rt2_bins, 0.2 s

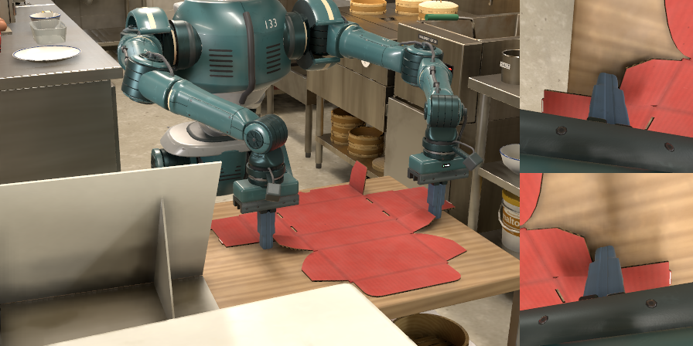R 611 -143 14, 0 1 -100, 1 -100 -1, 0. L 614 216 17, 0 0 -100, 1 -100 0, 0. Base. Camera 1891 -652 680, -87 34 -36, 36 93 0

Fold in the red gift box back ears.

0 128 134 134 128 128 128 255 128 122 134 128 128 128 255 128 128 128
